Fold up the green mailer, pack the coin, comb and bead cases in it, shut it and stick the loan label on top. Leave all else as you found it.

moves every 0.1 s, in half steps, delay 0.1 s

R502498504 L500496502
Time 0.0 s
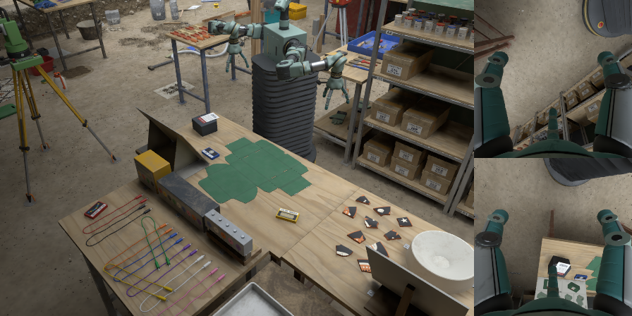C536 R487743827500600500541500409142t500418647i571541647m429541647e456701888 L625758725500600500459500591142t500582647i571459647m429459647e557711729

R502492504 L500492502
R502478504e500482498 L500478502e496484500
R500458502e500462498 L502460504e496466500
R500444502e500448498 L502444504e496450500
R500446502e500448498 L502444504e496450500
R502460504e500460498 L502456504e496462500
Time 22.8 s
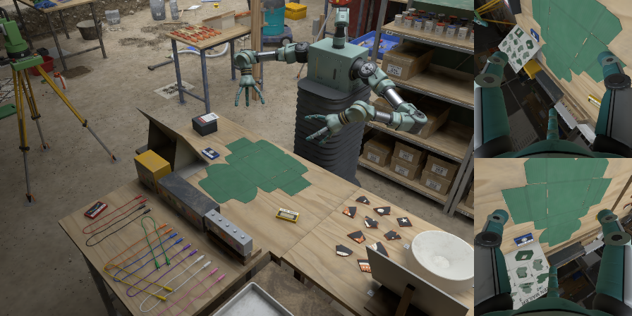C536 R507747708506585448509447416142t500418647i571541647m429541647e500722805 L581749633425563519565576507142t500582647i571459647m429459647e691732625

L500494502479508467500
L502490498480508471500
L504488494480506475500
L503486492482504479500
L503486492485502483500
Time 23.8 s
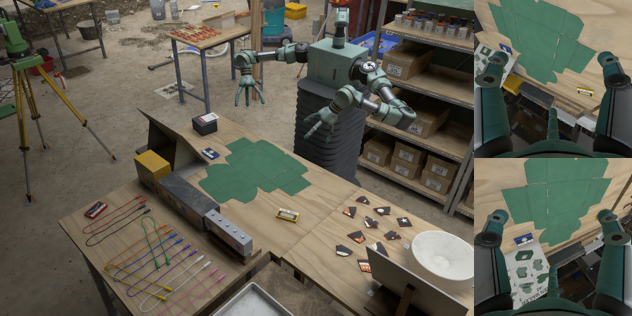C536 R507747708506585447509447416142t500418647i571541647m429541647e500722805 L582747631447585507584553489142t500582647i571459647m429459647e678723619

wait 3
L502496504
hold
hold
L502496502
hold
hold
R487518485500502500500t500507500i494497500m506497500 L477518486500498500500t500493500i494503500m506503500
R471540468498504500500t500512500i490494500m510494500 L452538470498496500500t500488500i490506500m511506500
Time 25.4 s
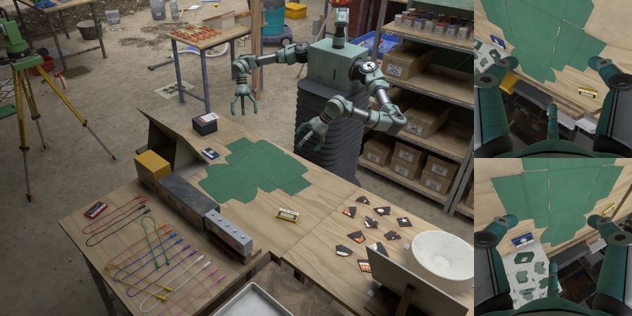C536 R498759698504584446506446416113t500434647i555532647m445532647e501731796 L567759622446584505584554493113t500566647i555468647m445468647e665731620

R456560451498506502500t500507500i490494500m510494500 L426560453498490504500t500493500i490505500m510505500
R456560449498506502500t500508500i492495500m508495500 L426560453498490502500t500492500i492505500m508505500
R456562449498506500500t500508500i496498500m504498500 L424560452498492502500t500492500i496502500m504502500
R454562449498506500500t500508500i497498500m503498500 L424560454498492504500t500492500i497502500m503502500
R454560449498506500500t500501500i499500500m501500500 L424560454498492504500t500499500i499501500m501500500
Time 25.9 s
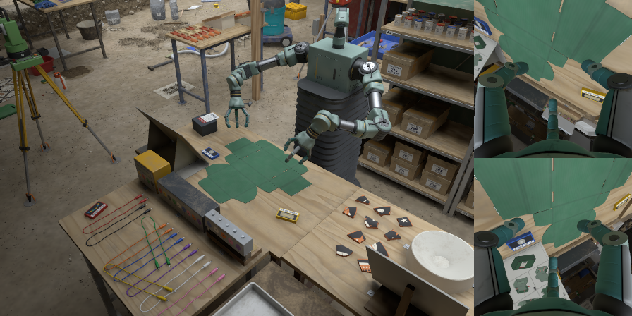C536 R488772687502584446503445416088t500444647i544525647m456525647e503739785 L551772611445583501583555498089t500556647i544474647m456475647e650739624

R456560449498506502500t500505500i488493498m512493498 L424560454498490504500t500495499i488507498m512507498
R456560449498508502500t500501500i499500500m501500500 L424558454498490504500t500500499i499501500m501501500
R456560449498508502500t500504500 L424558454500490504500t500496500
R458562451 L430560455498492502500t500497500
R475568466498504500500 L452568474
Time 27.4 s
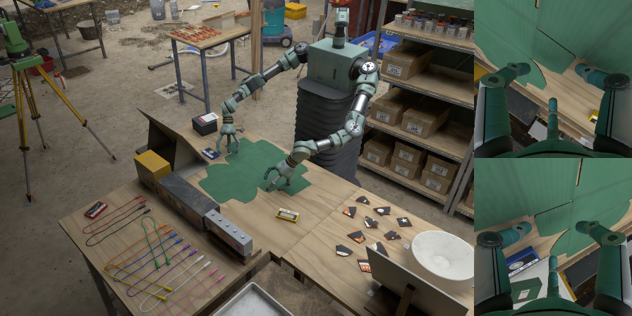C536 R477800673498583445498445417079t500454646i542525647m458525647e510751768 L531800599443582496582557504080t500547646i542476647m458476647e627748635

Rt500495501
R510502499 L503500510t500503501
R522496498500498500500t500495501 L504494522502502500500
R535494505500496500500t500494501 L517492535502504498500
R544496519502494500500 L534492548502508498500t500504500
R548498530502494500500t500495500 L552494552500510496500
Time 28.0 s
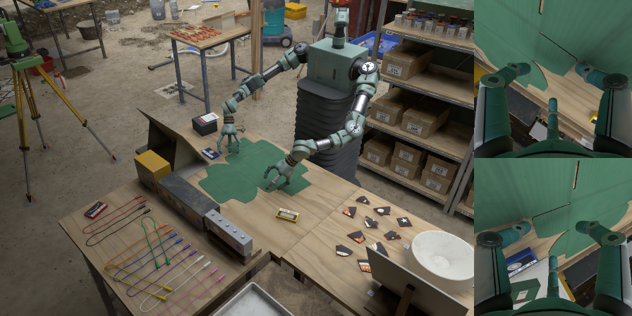C536 R480800672499584445499445416081t500451647i542525647m458525647e510751770 L531800603444582497582557503081t500549647i542476647m458476647e630750634

R551498536502492500500 L560496556500510496500
R551498538502492498500 L562498555500510496500t500500499
R547500539504492498500 L560498556502510496500t500498500
R547500539504492498500t500498500 L560500556502512494500t500498500
R547500537504492500500 L561498558502512494500
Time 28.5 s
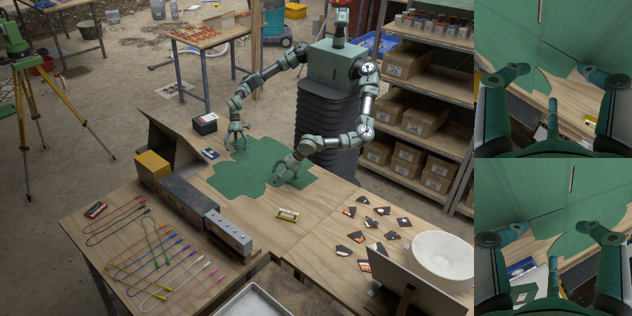C536 R489800679502585447504447415083t500449647i542525647m458525647e509752779 L543800614446584501584554497082t500550647i542476647m458476647e645753631

R549500536504492500500t500499500 L561498558500512494500
R549500536504492500500 L561498558500512496500
R545500535504494500500t500499500 L556498554500510496500
R538500531502494500500t500499500 L550500546500508496500
R532500524502496500500 L541500537500506496500
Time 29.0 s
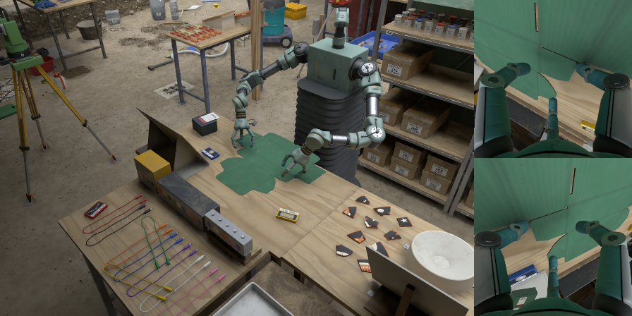C536 R499800687504586450508449414082t500450647i542525647m458525647e509753787 L555800625449586505585551490081t500549647i542476647m458476647e657754629

R526498520t500500501 L532500530
R519498513 L522498520502504498500
R511498509 L513498513
Rt500499500
R502498502
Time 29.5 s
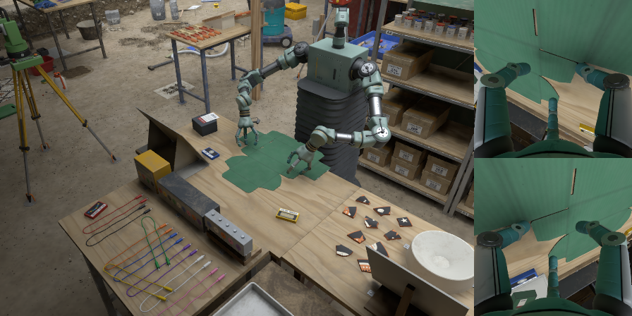C536 R503800690505587450510450414081t500451647i542525647m458525647e509753789 L561800630451587507586550488081t500548647i542476647m458476647e660753629

hold
Lt500502500
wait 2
R488454495t500508500i493496500m507496500 L497454488
R475418492t500512500i490494500m510494500 L492418477
R473414490t500512500i490494500m510494500 L490414475
R488448497t500513500i490494500m511494500 L495448486t500499500
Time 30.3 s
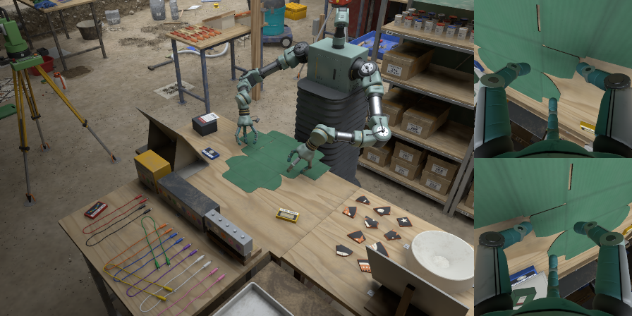C536 R500793689505587450509450414066t500460647i535521647m465521647e506747788 L560793628451587507586550488082t500550647i542476647m458476647e659748626

Rt500505499i495497499m505497499
Rt500515496i482489494m518489494
R502496500t500502499i498499499m502499499
Rt500512497i487492496m513492496
Rt500496502i505503503m495503503 B496498501
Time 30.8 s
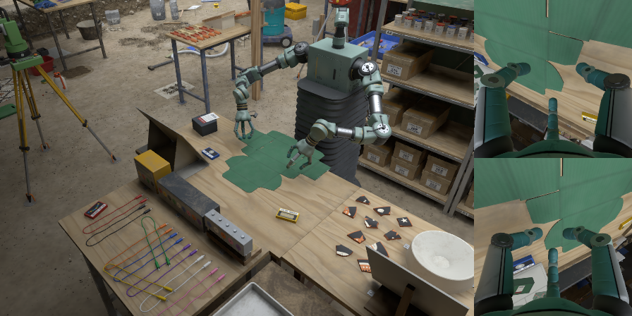C536 R499789689505587450509450414036t500473645i522513644m478513644e506746788 L559789627451587507586550488082t500549647i542476647m458476647e658747626

B485493505
B473487510
B468484513
B474486510
hold
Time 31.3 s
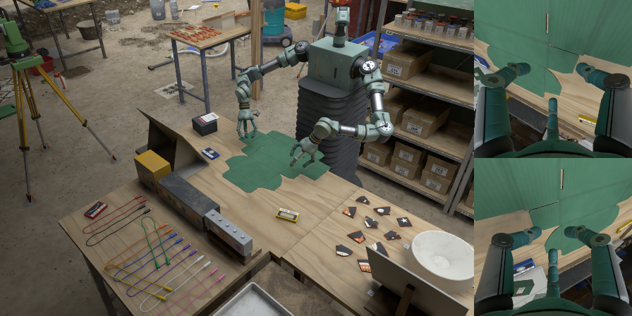C536 R506789696506586450512450414043t500470647i526515647m474515647e509746796 L567788636450587505586550490082t500549647i542476647m458476647e667747638

hold
hold
hold
hold
hold
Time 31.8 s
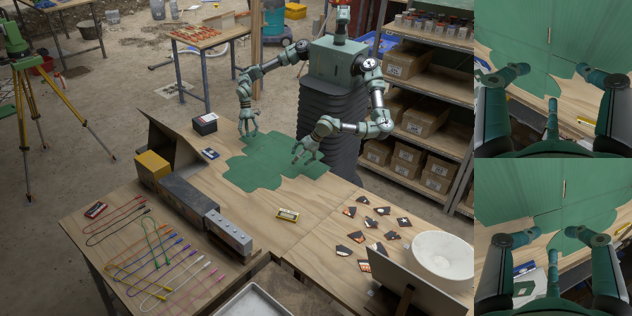C536 R505790695507587451512450414044t500470647i526515647m474515647e509746795 L567790635451587506587549491082t500549647i542476647m458476647e666747639

hold
hold
hold
hold
hold
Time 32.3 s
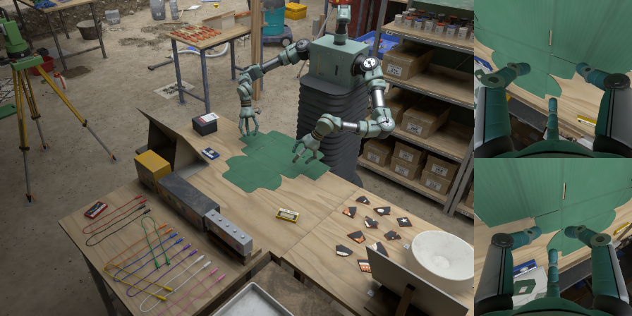C536 R506789697507587450512450414044t500470647i526515647m474515647e509746796 L567789637451587505586550491082t500549647i542476647m458476647e666747639

hold
R529494516500504500500 L497494486499504516500
R556494526498506498500 L492492469498506530500
R581494534498508498500 L490492451497508544500
R585494536498510496500 L490490445498508548500
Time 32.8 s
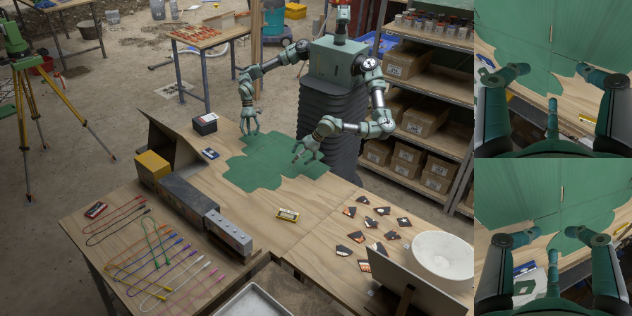C536 R511789699506586450510449414044t500470647i526515647m474515647e509747799 L566788634443582506581558489082t500549647i542476647m458476647e670750640

R587494538498510496500 L488490445498510550500
R585494538498510496500 L488490445498510548500
R585494538498510496500 L486490445496510548500
R585494538498510496500 L486490445496508548500
R585494538500510498500 L486490445496508548500
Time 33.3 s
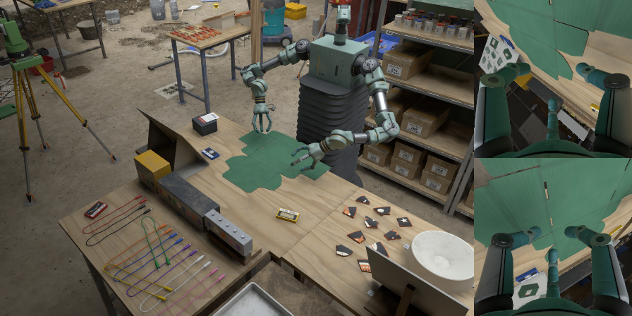C536 R528788706504585448502448415044t500470647i526515647m474515647e510748805 L563786622419558510556581483082t500549647i542476647m458476647e675758645

R585496536500510498500 L486492447498508548500
R584506530498512496500 L480500451497508542500
R586524520496514494500 L473510460497506536500
R587554503493520490500 L462528475498504524500
R583576490493524490500e560596477 L455538489
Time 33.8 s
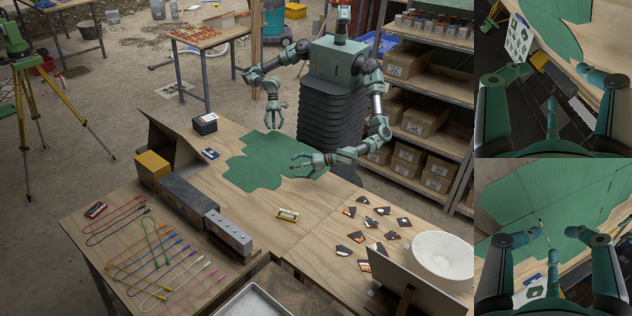C536 R546790712502584446494446416044t500470647i526515647m474515647e514755805 L558786612406530515527594479082t500549647i542476647m458476647e664767651

R559574487495520492500e557584486 L466534499
R532556494
R508538499 L496502502
R502532502
R500530502
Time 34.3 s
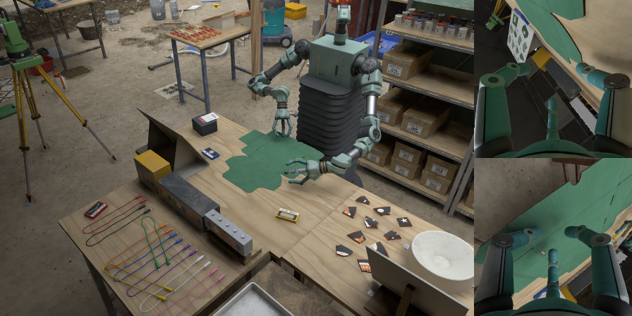C536 R555803710500583444483445418044t500470647i526515647m474515647e522767804 L553791611405527515524595479082t500549647i542476647m458476647e657767653

R500530502 L496498504
R502520502 L473498512
R502512502 L446498522
R502502502 L422498530
R500496502t500498501 L418500532
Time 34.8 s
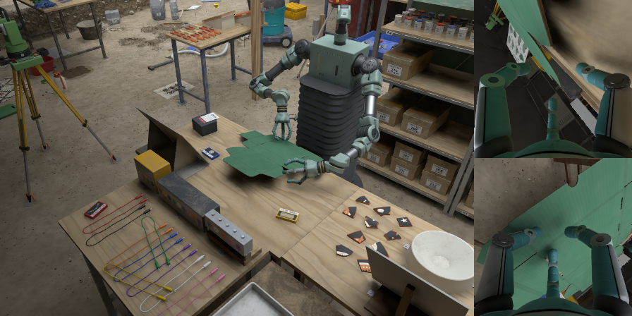C536 R555808710500583444483445418043t500471646i526515647m474515647e524769805 L547791613405527515524595479082t500549647i542476647m458476647e652767654

R500484502 L442498524
R500472500t500497501
R500462500 L494496504
R500458496498502500500t500498500
R491462483494514494500t500500499
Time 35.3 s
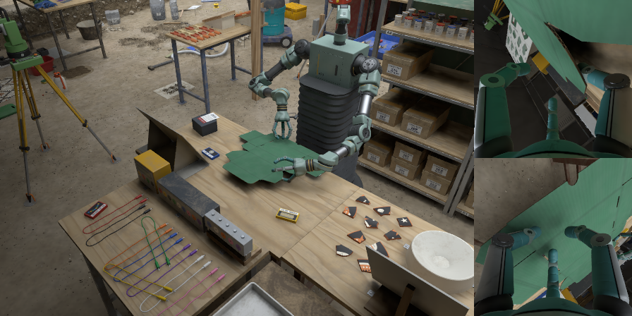C536 R555804710500583444483445418045t500469647i526515647m474515647e522767804 L538792616405527515524595479082t500549647i542476647m458476647e646766655

R477468464487528491500
R468474450483538487500t500501500
R466476444479544488500t500501500
R466476444479544488500
R464478443479542488500
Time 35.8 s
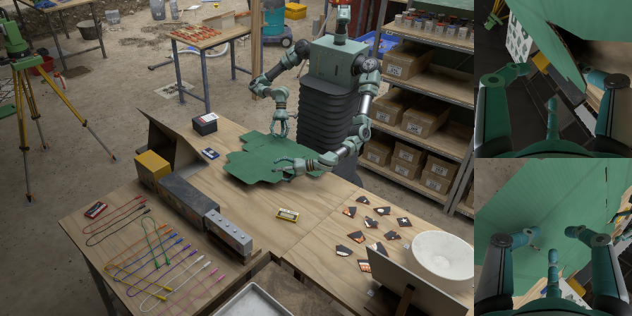C536 R549798702493577437462439430044t500470647i526515647m474515647e524770799 L538792616405527515524595479082t500549647i542476647m458476647e645766655

R453496435483534489500
R447516436489524493500
R456530455
R477532482
R496530504
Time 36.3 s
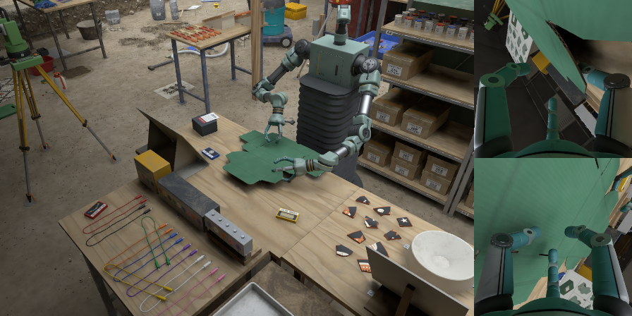C536 R540799689484572433446437445044t500470646i526515647m474515647e528773794 L538792616405527515524595479082t500549647i542476647m458476647e646766655

R505528514498500500500 Lt500499499
R503530516
R503532516t500494502
R501526514t500491504
R499520512t500486505
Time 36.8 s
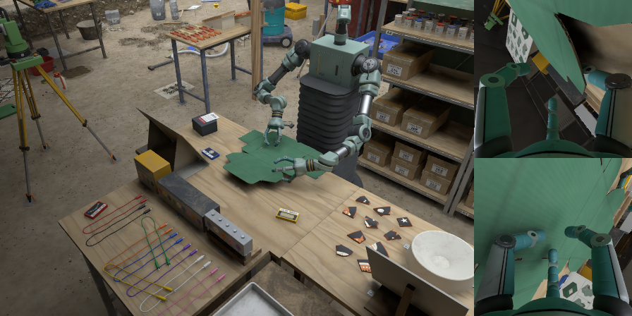C536 R541804691485571431445436446037t500481642i526515647m474515647e530775797 L538792616405527515524595479082t500550646i542476647m458476647e645766655

Rt500482506
Rt500479507
Rt500476507 Lt500498501
Rt500474507
R497516508t500472507 L502474504500502500500
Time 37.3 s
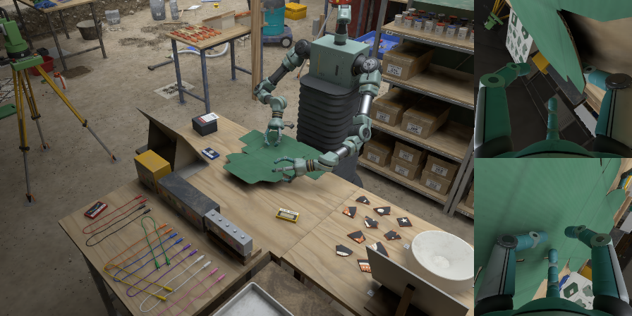C536 R541804691485571431445436446036t500481643i526515647m474515647e530775798 L538792616405527515524595479082t500550646i542476647m458476647e645766655

Rt500470507 L508436505502504500500t500497500
Rt500468507 L521402508508510503500
Rt500467506 L539388515517520507500
Rt500465506 L556392526523530508500t500496500
Rt500463506 L569402539523536506500
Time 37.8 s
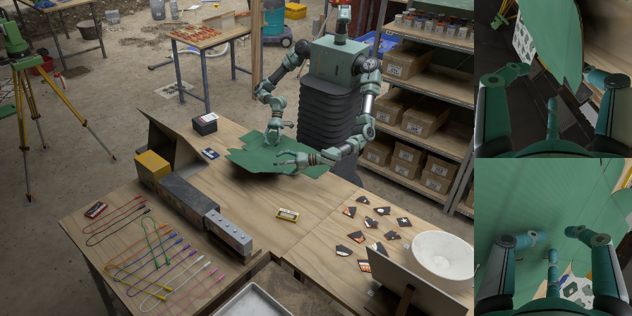C536 R540803691484571431445436446038t500479643i526515647m474515647e529775797 L542777617406524523520596483082t500550647i542476647m458476647e652762650

Rt500462505 L574416555520540502500
Rt500462505 L577430568514542501500
Rt500462505 L580444578510542499500t500496499e550480478
Rt500462505 L583460584504544498500t500495499e555482482
Rt500462504 L581478586500540496500
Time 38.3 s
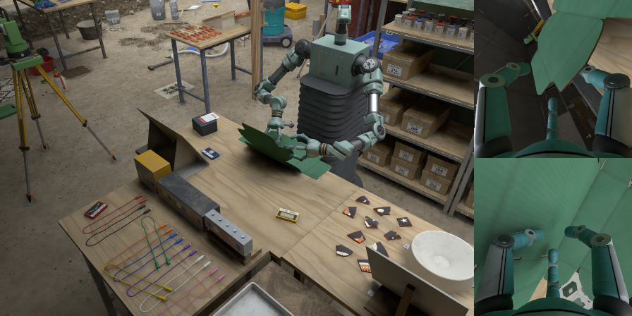C536 R540803690484571431445436446040t500475644i526515647m474515647e529775797 L559762630416518550515598490082t500549647i542476647m458476647e663758645

Rt500461504 L575498585497534492500
L568512583493526490500
L564522581493520490500t500498500
Rt500461504 L553520566493516492500
L531514542t500501500
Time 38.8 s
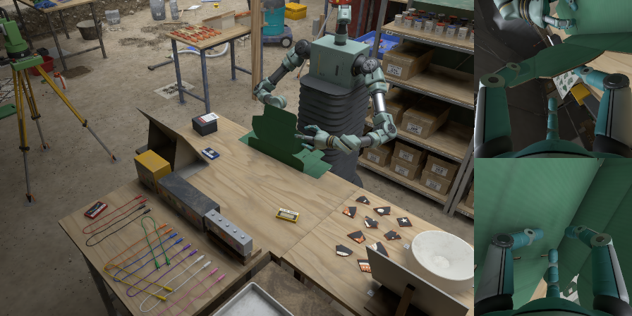C536 R540802690485571431445436447041t500474644i526515647m474515647e529775797 L574763647429524566517597483079t500546646i542476647m458476647e676759645

L498498502500502500500
L463484463504492504500t500502501
L437476433509482507500t500503501
L422476418509476509500
Rt500460504 L417488414507470508500t500503500
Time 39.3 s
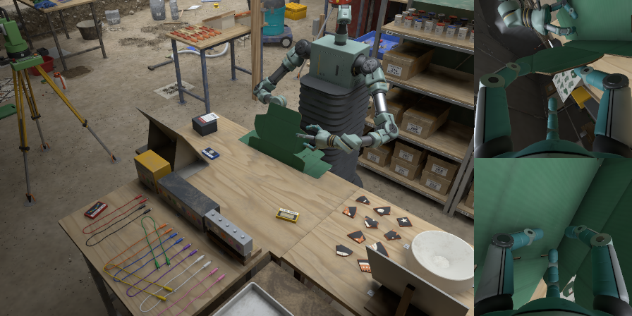C536 R540802690485571431445436447041t500474644i526515647m474515647e529775797 L571761643427522564516598485080t500547647i542476647m458476647e670758645

L415500414504464506500
L421516414500460504500
Rt500460503 L429534413496458502500t500501500
L453546407492462501500
L485550403490468499500
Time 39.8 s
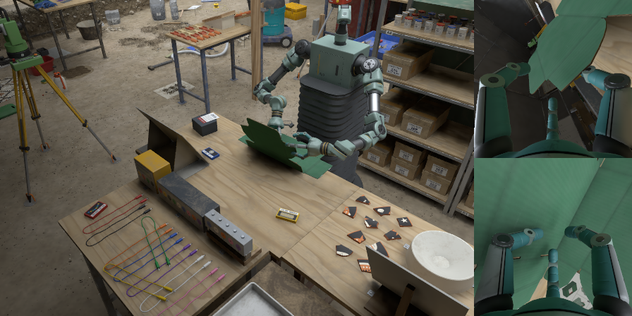C536 R540802690485571431445436447042t500474645i526515647m474515647e529775797 L555764624412518545515598490082t500550647i542476647m458476647e657759646

L511546413486480499500t500499500
L526542442482494501500
L526540476476510502500
L523540508472522502500
L520538527468530500500
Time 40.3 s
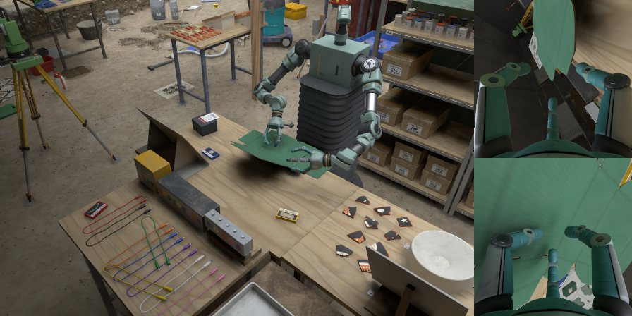C536 R540802690484571431445436447042t500473645i526515647m474515647e529775797 L557774610409522536515597480082t500549647i542476647m458476647e652756645

L519538537466534501500
L519536539466534501500
L521538539466534501500
Rt500461504 L521538539466534501500
L521538539466534501500
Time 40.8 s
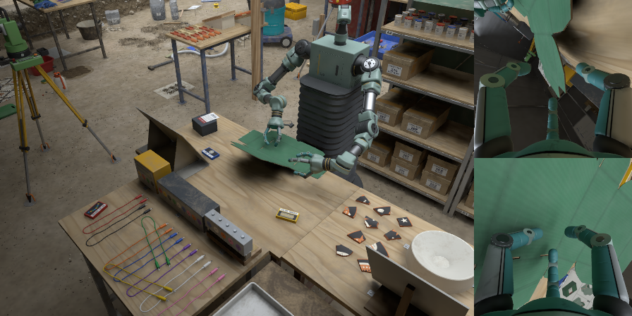C536 R540802690484570431445436447042t500473645i526515647m474515647e529775797 L562783617419531550507589455082t500549647i542476647m458476647e649755645

L519538539466534501500
L519538539466534501500
L519538539466536503500
L519538541466536503500
Rt500462504 L517532533472530502500
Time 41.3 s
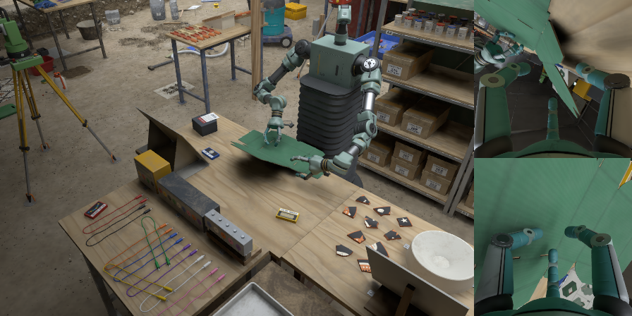C536 R540802690484570431445436447042t500473645i526515647m474515647e529775797 L566791625432544559491575435082t500549647i542476647m458476647e648756646

L510518523482518499500
hold
hold
L500498502
hold
